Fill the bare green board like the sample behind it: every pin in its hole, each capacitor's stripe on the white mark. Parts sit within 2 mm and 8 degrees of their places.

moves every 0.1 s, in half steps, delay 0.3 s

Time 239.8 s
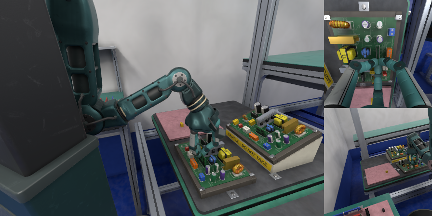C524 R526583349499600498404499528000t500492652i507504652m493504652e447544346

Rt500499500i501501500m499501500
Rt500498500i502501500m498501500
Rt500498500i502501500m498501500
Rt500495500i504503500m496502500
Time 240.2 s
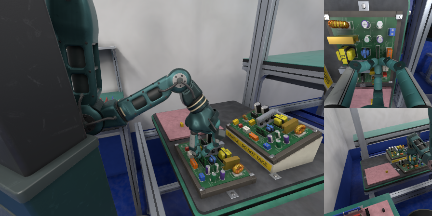C524 R526584349499600498404499528003t500491652i508505653m491505652e447544346

hold
Rt500496500m497502500
hold
hold
hold
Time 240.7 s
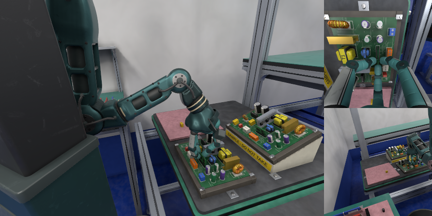C524 R526584349499600498404499528012t500486652i512507653m488507652e447544346

R500494500
R500484500
R499468507
R498452517t500497500i503502499m497502500
R494446541500498500500t500496500i504502499
R492450567500494500500i503502500
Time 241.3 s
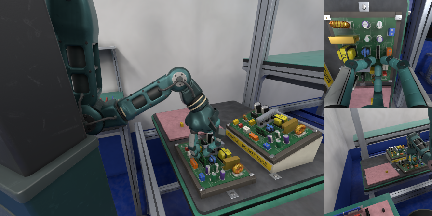C524 R526583349499600498404499528014t500484652i513508653m487508652e447544346

R486468595501492502500
R484486614503492501500
R484502625503492501500
R483514628503492501500
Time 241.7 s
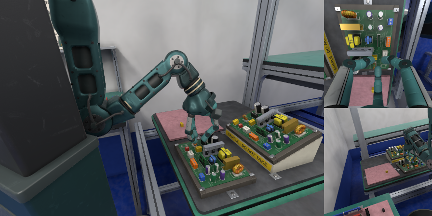C524 R525572358499600497403500526021t500481652i516509652m484509652e453545345

R484532625502490499500
R484546621502490499500
R485552602504492500500
R489550580
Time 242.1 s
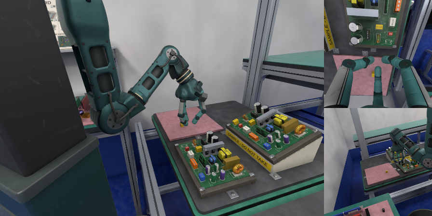C524 R521572383499600498402500520022t500481652i517510652m484509652e461545349

R494538550503496501500
R497520524
R499510507
R500506500
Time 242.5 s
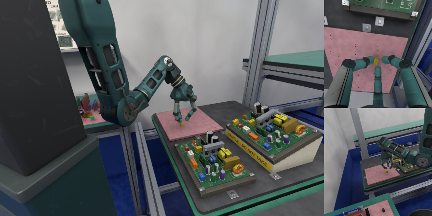C524 R518582405500600499401500515022t500481652i517510652m484509652e466545356

R500504500
hold
hold
hold
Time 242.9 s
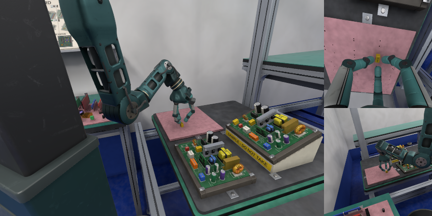C524 R518585409500600500401500514022t500481652i517510652m484509652e466545357

hold
R500506500500498500500
R500512500
R500516500500498500500
R501516502
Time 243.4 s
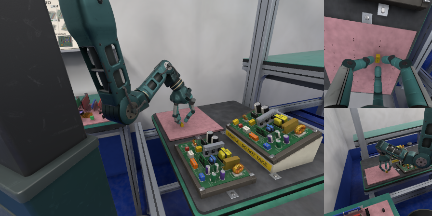C524 R518585409500600500401500513022t500481652i517510652m484509652e466545357

R500514500
R500510500
hold
hold
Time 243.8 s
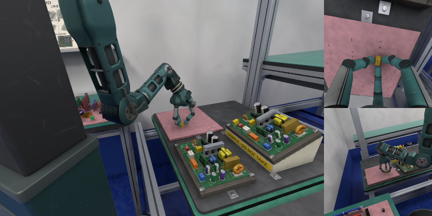C524 R518588409500600500401500512022t500481652i517510652m484509652e466545357

Rt500502500i498499500m502499500
Rt500504500i496498500m504498500
Ri496498500
Rt500504500i496497500m504498500
Rt500504500i496497500m504498500
Rt500501500i498499499m501499499
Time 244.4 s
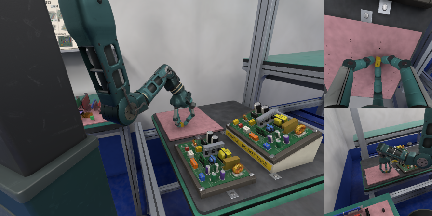C524 R518589409500600500401500512019t500482652i515509652m485509652e466545356

Rt500503498i494497497m505497497
Rt500507496i490495494m509495494
Rt500508495i489494493m510494494
R500496500t500508496i490494494
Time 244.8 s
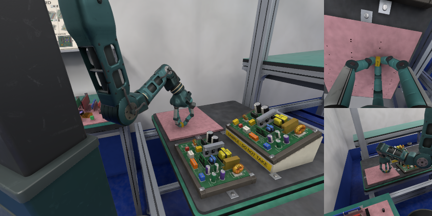C524 R518589409500600500401500512013t500485653i513507653m487507653e466545356

R500492500
R500488500
R500486500
R500490500
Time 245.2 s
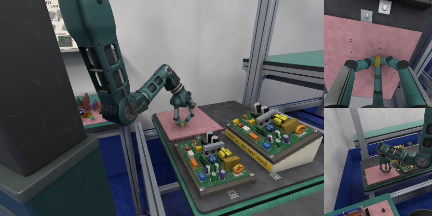C524 R518589409500600500401500512011t500485651i511507652m489507651e466545356

hold
hold
R500494500500506500500
R501486497502514499500
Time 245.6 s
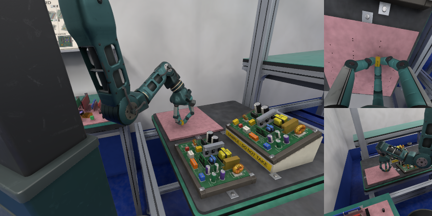C524 R518587409500600500401500512011t500485652i511507652m489506651e466545357

R503478492504534495500
R504478487509554491500
R504486487520558485500
R503496487527554482500i491494495m508494496
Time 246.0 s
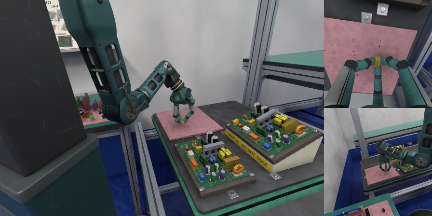C524 R518585409500600501401500517011t500485652i511507652m489506651e466545357

R502500486530552480500
R502500486530550480500
R502500486532548484500
R501500488533548490500
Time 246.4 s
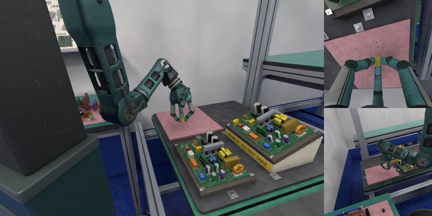C524 R519582406512599512416504554011t500485652i511507652m489506651e465545355

R501502488534548492500i491494495m508494496
R502502486537552492500i491494495m508494496
R502502481546564497500i492494495m508494495
R502502477556580505500i492494495m508494495
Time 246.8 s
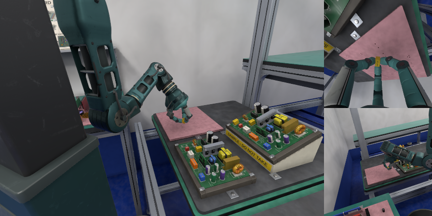C524 R520582404530592526441496581011t500485652i511507652m489506652e460545347

R502500474559586515500i492494495m507494495
R502500474557586523500i492493495m507494496
R502500474552584527500i492493495m507494496
R501500472551582530500i492493495m507494496
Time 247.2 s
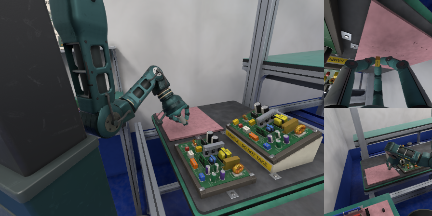C524 R520582400548580537483467593011t500485652i511507652m489506652e456545341

R499500471551582530500i492493495m507494495
R499500471550582531500i492493495m507494495
R496500471548582532500i492493495m507494495
R496498471548584532500i492493495m507494496
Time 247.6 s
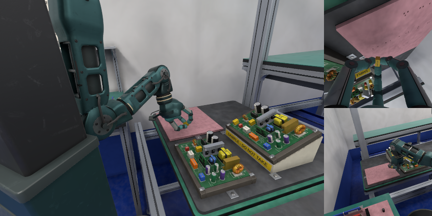C524 R521582394556575535544437564011t500485652i511507652m489506652e452545339

R496498471544584533500i492493495m507494496
R495500469541586535500i492493495m507494496
R493498470535588538500i492493495m507493496
R492498468527590540500i492493495m507493496
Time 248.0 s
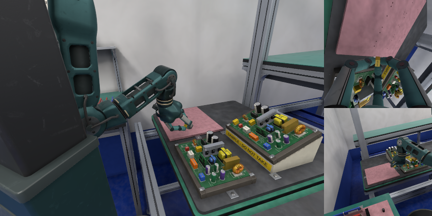C524 R520582388558577527580440500011t500485652i511507652m489506651e447544339

R494498467519594542500i492493495m507493496
R494500467512596545500i492493495m507493496
R492500468501598549500i492493495m507493496
R492500468490598550500t500508496i492493495m507493496
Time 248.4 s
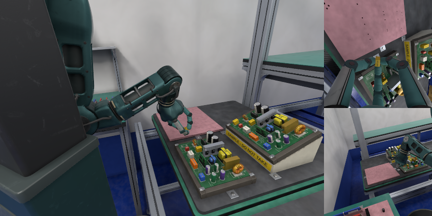C524 R519582381548587512571470436011t500485652i511507652m489506651e443543342

R492504471490588537500i492493495m506493496
R492508475491572518500i492493495m506493496
R493510481496546505500i493493495m506493496
R495508489497522499500i493493495m506493496
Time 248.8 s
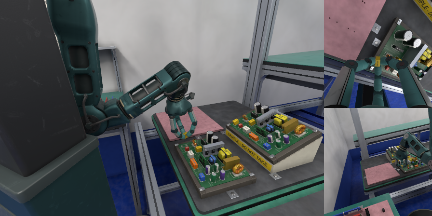C524 R516582373516598490517487402011t500485652i511507652m489506652e450545345

R498506496499508498500i493493495m506493496
R500506500500502500500i493493495m506493496
Ri493492495m506493495
R500502500i493492496m506493496
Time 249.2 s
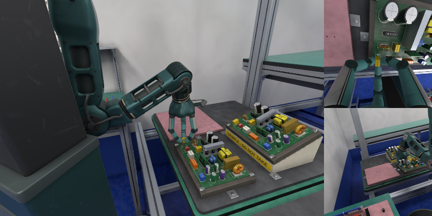C524 R515584369503598483481483403011t500485651i511507652m489506652e450545345

Ri493492496m506493496
Rt500509496i493492495m506493496
Ri493492495m506493496
Ri493492495m506493496
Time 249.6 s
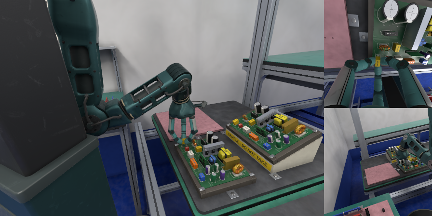C524 R515585369502598483480483403011t500486651i511507652m489506651e449545345

Ri493492495m506493496
Ri493492495m506493496
Ri493492495m506493496
R500502500500502500500i493492495m506493496
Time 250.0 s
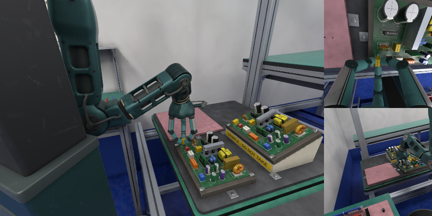C524 R515585369502598483480483403011t500486651i511507652m489506651e449545345

R500504500500504500500i493492495m506493496
R500504500i493492495m506493496
R500504500i493492495m506493496
R500506500i493492495m506493496
R500506500i493492495m506493496
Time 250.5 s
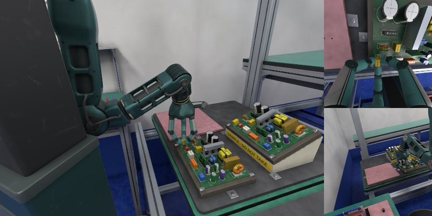C524 R515585369502598483479483404011t500486652i511507652m489506651e449545345

Ri493492495m506493496
Ri493492495m506493496
Ri493492495m506493496
Ri493492495m506493496
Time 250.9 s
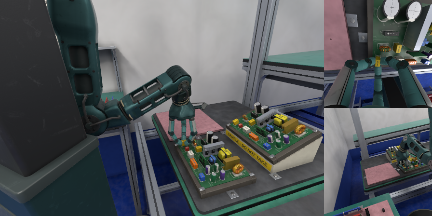C524 R515586369502598483479483404011t500486652i511507652m489506651e449545344

Ri493492495m505493496
R499502498i493492495m505493496
Rt500507497i495494497m504495498
R500502500t500502499i498498499m501498499
Rt500499500i501500500m499500500
Rt500499500i501501500
Rt500498500i501501500m498501500
hold
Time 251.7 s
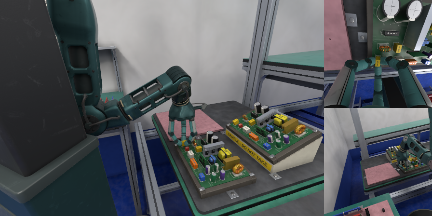C524 R515587368502598483479483404011t500485652i512507652m488507652e449545344

hold
hold
Rt500501500
hold
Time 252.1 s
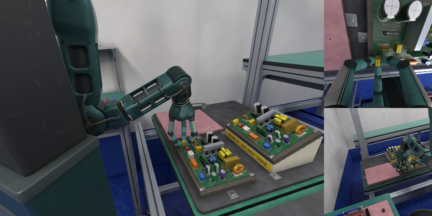C524 R515587369502598483479483404015t500483652i513508652m487508652e449545344

hold
Rt500498500i502501500m499501500
hold
Ri502501500m498501500
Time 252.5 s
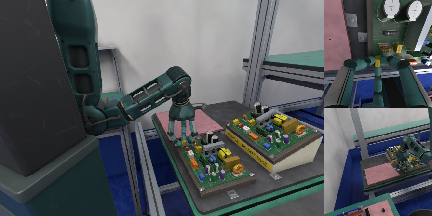C524 R515587369502598483479483404016t500483652i514508652m486508652e449545344

Rt500499500i502501500m498501500
Rt500499500i502501500m498501500
Rt500499500i502501500
Rm498501500
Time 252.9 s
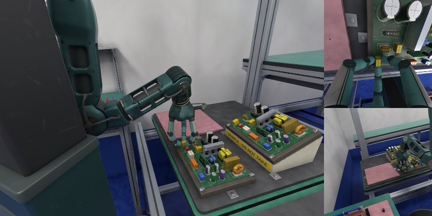C524 R515587369502598483479483404019t500481652i515509652m485509652e449545344

Rt500499500
Rm499501500
Rm500500501
R500494500
R500486500
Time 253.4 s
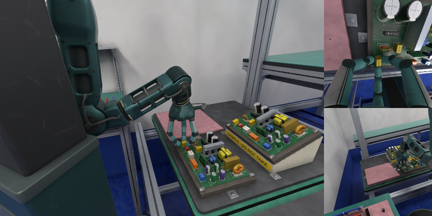C524 R515587369502598483479483404024t500480652i517510652m482510652e449545344

R502468499
R507448496499502498500t500495501i504502500m496502500
R518430491503506496500t500490501i509505500m491505500
R532422484508510494500t500485500i513508500m487508500
R553422473511514490500t500483500i515509500m485509500
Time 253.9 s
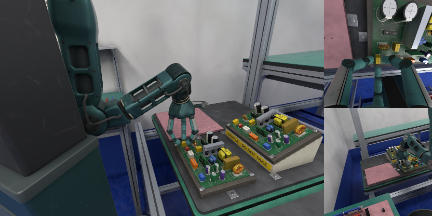C524 R515583368502598483479484404024t500480652i517510652m483510653e450545345

R570430462511518490500t500483500i516509500m484509500
R581448456512522492500t500483500i516509500m484509500
R584466454512522496500t500482500i517510500m484510500
R584484457511522503500t500484500i515509500m485509500
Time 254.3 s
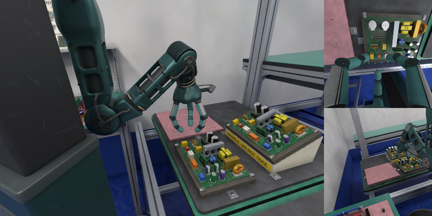C524 R522567365506599487472490405052t500465653i529517652m471517653e459545347

R580494459511522508500
R568498465509520509500
R552500473506514508500
R530500484503508505500
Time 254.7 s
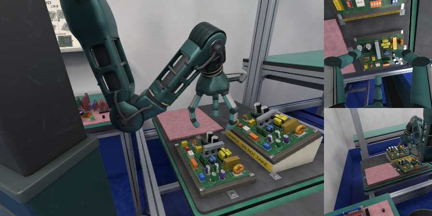C524 R539559356507600495456499410097t500443653i549528653m451528653e477544346

R514500493501504502500
hold
hold
hold
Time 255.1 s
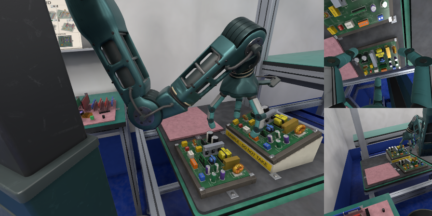C524 R551559350500600500447500415107t500438653i554531652m446531653e488541343

hold
hold
hold
hold
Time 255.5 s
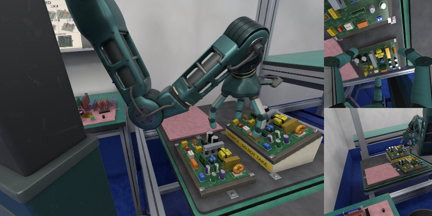C524 R551559350500600500446500416107t500438653i554531652m446531653e489540343

hold
hold
hold
hold
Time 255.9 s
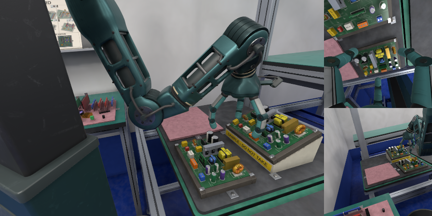C524 R551559350500600500446500416107t500438653i554531652m446531653e489540343

hold
hold
hold
hold
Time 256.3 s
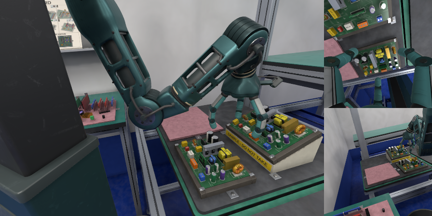C524 R551559350500600500446500416107t500438653i554531652m446531653e489540343

done
